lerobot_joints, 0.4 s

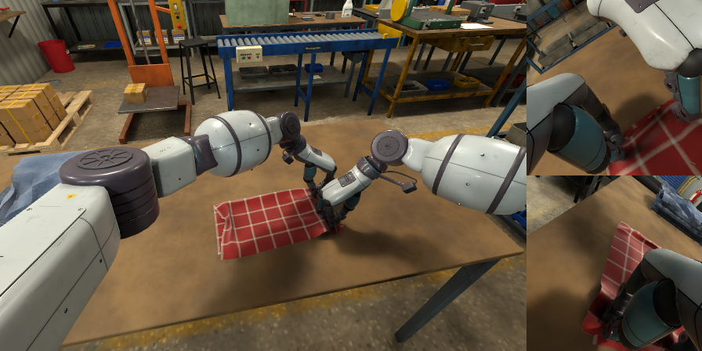R joints 82 65 -68 100 108 -63 -66, 634 -306 21, 0 1 -100, 4 100 1, 0, tips 21 45 154, 30 61 154, 5 60 154. L joints 104 -3 -94 51 115 -54 -52, 757 -306 21, -8 -3 -100, 9 100 -4, 0, tips 22 -50 153, 29 -66 155, 6 -64 152. Torso joints 436. Base. Head -12 41. Camera 218 -16 598, 74 -15 -66, -20 -98 0
{"right_j1.pos": 81.6, "right_j2.pos": 65.4, "right_j3.pos": -67.8, "right_j4.pos": 99.9, "right_j5.pos": 108.3, "right_j6.pos": -62.5, "right_j7.pos": -65.9, "right_grip.pos": 0, "right_thumb_x.pos": 21.0, "right_thumb_y.pos": 45.2, "right_thumb_z.pos": 154.2, "right_index_x.pos": 29.8, "right_index_y.pos": 61.0, "right_index_z.pos": 154.4, "right_middle_x.pos": 5.4, "right_middle_y.pos": 60.2, "right_middle_z.pos": 154.3, "left_j1.pos": 104.0, "left_j2.pos": -3.1, "left_j3.pos": -94.1, "left_j4.pos": 51.3, "left_j5.pos": 115.1, "left_j6.pos": -54.3, "left_j7.pos": -51.8, "left_grip.pos": 0, "left_thumb_x.pos": 21.6, "left_thumb_y.pos": -49.8, "left_thumb_z.pos": 152.8, "left_index_x.pos": 28.8, "left_index_y.pos": -66.3, "left_index_z.pos": 154.9, "left_middle_x.pos": 5.8, "left_middle_y.pos": -63.5, "left_middle_z.pos": 151.8, "t1.pos": 436.0, "forward.pos": 0.0, "left.pos": 0.0, "turn_left.pos": 0.0, "pan.pos": -11.6, "tilt.pos": 41.3}

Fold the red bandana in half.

{"right_j1.pos": 81.8, "right_j2.pos": 65.2, "right_j3.pos": -68.0, "right_j4.pos": 100.6, "right_j5.pos": 107.4, "right_j6.pos": -62.5, "right_j7.pos": -64.8, "right_grip.pos": 0, "right_thumb_x.pos": 26.0, "right_thumb_y.pos": 86.2, "right_thumb_z.pos": 135.2, "right_index_x.pos": 27.6, "right_index_y.pos": 36.0, "right_index_z.pos": 141.3, "right_middle_x.pos": 7.4, "right_middle_y.pos": 48.2, "right_middle_z.pos": 147.2, "left_j1.pos": 104.1, "left_j2.pos": -2.5, "left_j3.pos": -94.1, "left_j4.pos": 52.2, "left_j5.pos": 115.0, "left_j6.pos": -54.2, "left_j7.pos": -51.5, "left_grip.pos": 0, "left_thumb_x.pos": 25.9, "left_thumb_y.pos": -85.8, "left_thumb_z.pos": 135.8, "left_index_x.pos": 28.9, "left_index_y.pos": -40.4, "left_index_z.pos": 142.3, "left_middle_x.pos": 6.5, "left_middle_y.pos": -56.4, "left_middle_z.pos": 148.1, "t1.pos": 435.7, "forward.pos": 0.0, "left.pos": 0.1, "turn_left.pos": 0.0, "pan.pos": -11.5, "tilt.pos": 41.3}
